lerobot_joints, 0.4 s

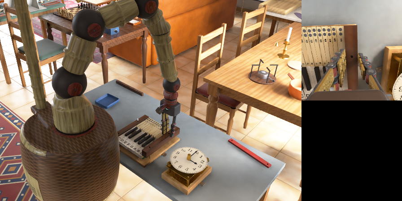R joints 9 25 42 98 -2 16 -15, 495 -75 99, -1 -1 -100, 15 -99 1, 29. Torso joints 342. Base. Camera -385 -969 1095, 54 64 -54, 77 -64 2
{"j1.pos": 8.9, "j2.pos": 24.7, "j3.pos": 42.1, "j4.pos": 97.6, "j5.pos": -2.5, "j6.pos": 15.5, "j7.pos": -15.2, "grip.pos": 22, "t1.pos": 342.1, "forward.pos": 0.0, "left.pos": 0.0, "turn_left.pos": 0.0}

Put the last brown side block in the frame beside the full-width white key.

{"j1.pos": 8.9, "j2.pos": 25.9, "j3.pos": 42.5, "j4.pos": 96.7, "j5.pos": -2.7, "j6.pos": 14.9, "j7.pos": -14.9, "grip.pos": 0, "t1.pos": 342.1, "forward.pos": 0.1, "left.pos": 0.0, "turn_left.pos": 0.0}
